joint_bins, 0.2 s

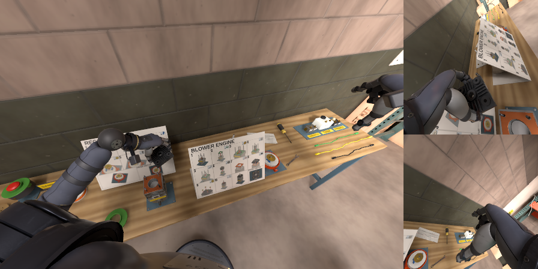R joints 73 73 -45 128 51 -73 52, 538 -300 1414, 50 0 -87, 87 0 50, 70, tips 15 -13 123, 15 101 125, 6 43 74, -10 40 66, -22 39 59. L joints -11 48 12 129 59 -71 -9, 420 304 1118, 8 -2 -100, -85 52 -8, 82, tips 15 1 125, 24 -96 125, 6 -96 125, -10 -43 56, -22 -42 51. Torso joints 914. Base. Camera 128 22 1626, 66 19 -72, 27 -96 0

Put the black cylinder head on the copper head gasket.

128 128 128 128 128 128 128 185 128 128 128 128 128 128 128 128 128 128 128 128 128 128 128 104 134 148 131 158 128 97 179 128 128 128 128 128 128 128 128 128 128 128 128 128 128 128 128 128 128 128
